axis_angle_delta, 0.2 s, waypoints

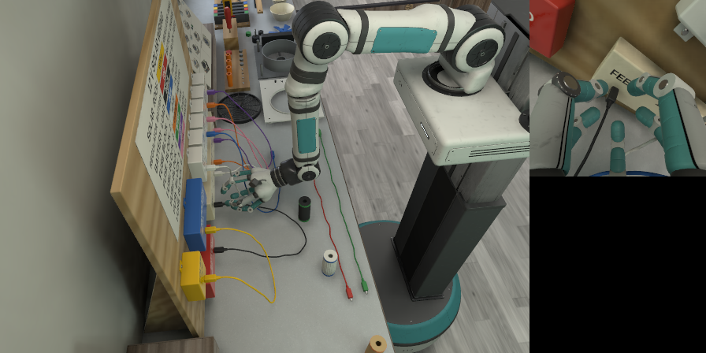R 653 39 128, 91 1 -41, -12 -95 -28, 46, tips 0 -31 147, 30 -10 146, 18 25 147, -18 25 146, -29 -9 146. Base. Camera 561 767 1059, -1 -65 -76, -100 8 -5

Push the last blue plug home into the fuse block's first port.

position: -2.0 0.2 1.0; rotation: -0.01 0.35 -0.94 5.9; gripper: 4.0; thumb: 0.0 0.4 0.0; index: -0.4 0.1 0.0; middle: -0.3 -0.4 0.0; ring: 0.2 -0.3 0.0; little: 0.4 0.1 0.0
base: 0.0 -0.1 0.0
